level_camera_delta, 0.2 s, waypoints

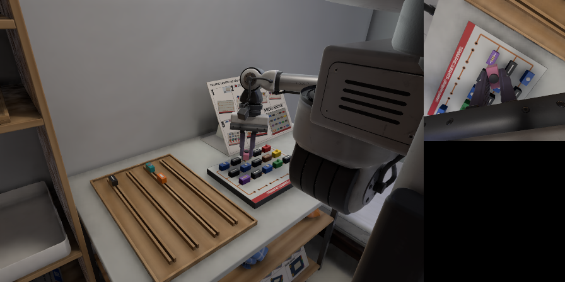R 115 400 719, -4 98 -20, -99 -1 16, 17. Base. Camera 522, 1 45 89, 100 -2 0

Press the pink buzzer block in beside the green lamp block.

R533500507500519500483 B500500500
